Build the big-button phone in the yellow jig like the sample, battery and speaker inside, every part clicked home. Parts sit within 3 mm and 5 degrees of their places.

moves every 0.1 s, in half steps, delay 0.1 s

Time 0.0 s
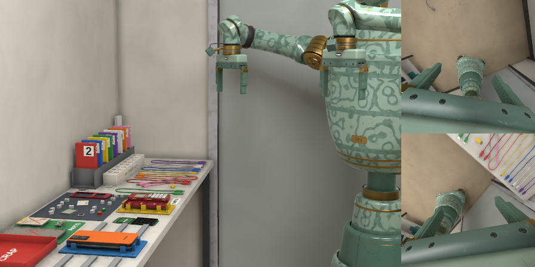C509 R526545742499600500435499576110e543495812 L597538637500600500434500575110e663493609

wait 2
Re500496500 Le500498500
R500502500e500490500 Le500496500
Re500486500 L502502500e500494500
Re502480502 Le502492500
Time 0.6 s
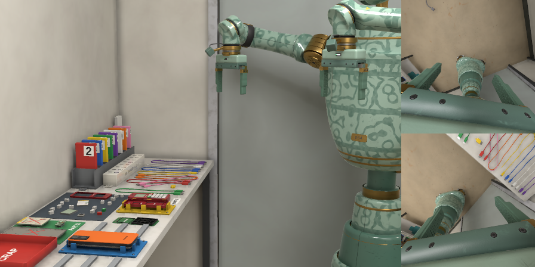C509 R526545742499600500435499576110e543493812 L597538637500600500434500575110e663492609

Re502476500 Le502492500
Re502474500 Le502490502
Re500476500 Le502490502
Re500470500 Le502488502
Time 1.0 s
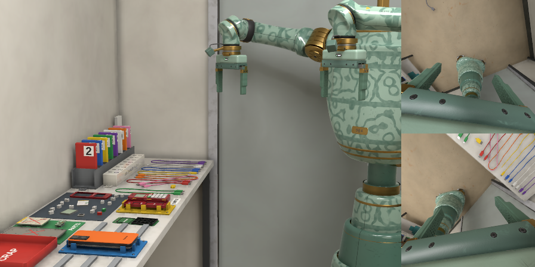C509 R526545742499600500435499576110e543488812 L597538637500600500434500575110e663490609

Re500466500 Le502486502
Re500464498 Le503486503
Re500466498 Le503486503
Re498470498 Le502486502
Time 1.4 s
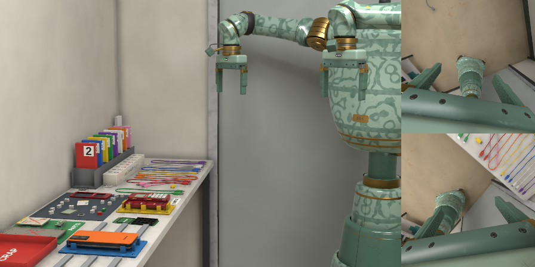C509 R526545742500600500435500576110e543481812 L597538637500600500434500575110e664487610

Re498470498 Le502488502
Re499472496 Le501488504
Re499472496 L502498500e503488503
R500498502e498478498 Le502488502
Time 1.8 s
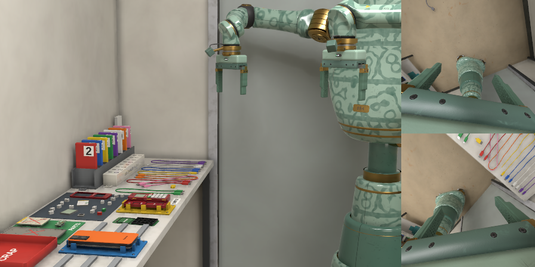C509 R526545742500600500435500576110e543476811 L597538637500600500434500575110e664485610

R500498502e500486498 L502498500e502492502
Re500490500
hold
hold
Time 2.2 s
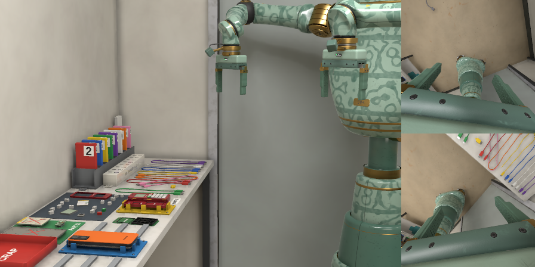C509 R526545743500600500435500576110e542472810 L597538637500600500434500575110e664483611

hold
hold
B501500500
B503500500
B504500500
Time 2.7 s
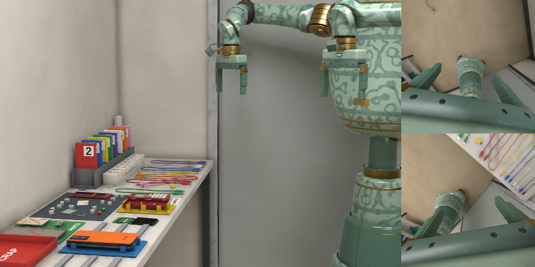C509 R526545742499600500435500576110e542472810 L596538637500600500434500575110e664483610

B505501500
B506501500
B508501499
B509500499
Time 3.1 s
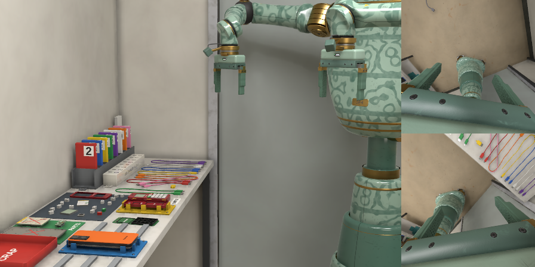C509 R524545740499600500435500576110e540472808 L595538634500600500434500575110e662483608

B510501499
B511501500
B512501500
B514501500
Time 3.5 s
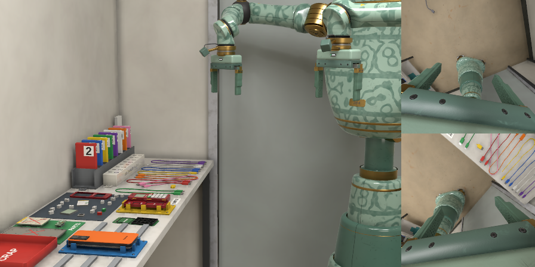C509 R520545737499600500435500576110e537472805 L591538631500600500434500575110e659483605

B515501499
B516501499
B517501499
B518502499
